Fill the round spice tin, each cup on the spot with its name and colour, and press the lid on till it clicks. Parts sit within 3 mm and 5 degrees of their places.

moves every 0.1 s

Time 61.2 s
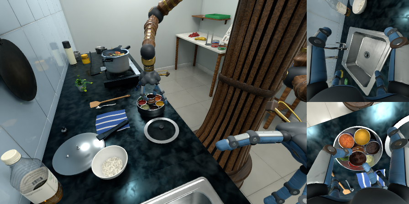C535 R492629447500600500437500422053t500463678i617500677m500536678r372500671e505525544 L556589296423563490509526596195t500610679i610500679m500390679r390500679e655574393

R501519500
R501518500t500510496i499500500m499488496
R502514500
R502509500t500507497m500491497
R501505500t500502499i501500500m500496498
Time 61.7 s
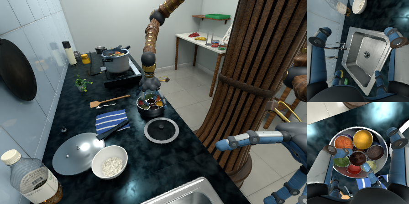C535 R492639447500600500437501422054t500463678i616500677m499537678r372500671e507529542 L556589296423563490509526596195t500610679i610500679m500390679r390500679e655574393

Rt500499500m501500499
Rt500498500m500501499
Rt500498500m500501500
Rt500498500m500502500
Rt500498500i512500494m500503500r493500495
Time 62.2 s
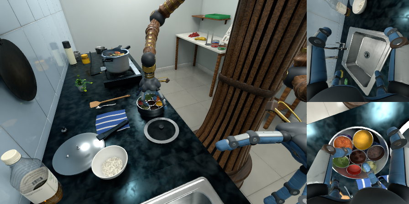C535 R492639446500600500437500422058t500460678i617500677m500538678r372500671e507529542 L556589296423563490509526596195t500610679i610500679m500390679r390500679e655574393

R501497500t500501501i529500481m500499501r483500486
R502485497t500507501m500493501
R504474491500499500500t500511501m500490501r488500490e490491497
R508477474t500503499i505500496m500496499e486497481
R513487457500498500500t500501500i502500498m500498500e486507463
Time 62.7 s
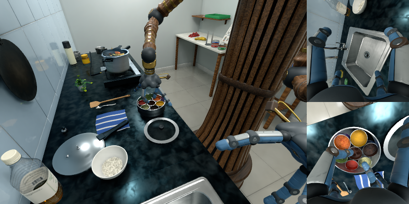C535 R493631441500600500438500422044t500468679i645500658m500532679r358500661e504527539 L556589297423563490509526596195t500610679i610500679m500390679r390500679e655574393

R516495448501497500500t500502499m500498499
R516500446500496500500t500507498i498500501m500492497r499500499
R516502446500497500500t500503500i502500498m500498500r498500498
R516502448500497501500t500501499i503500497m500497499r498500498e494510449
R516502449499497501500t500499501i505500495m500502502r497500497e495507449
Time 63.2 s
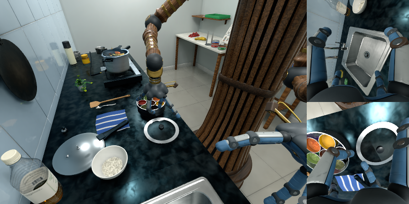C535 R501631412501600501442501418037t500471678i641500662m500528678r357500661e499534513 L556589296423563490509526596195t500610679i610500679m500390679r390500679e655574393

R515501451499497501500t500501500i504500496m500498500
R512501460t500505498i501500499m500493497r501500500
R509501472499499500500t500499501i503500497m500501501r495500496
R505500486i503500497r497500497
Ri503500497r497500497
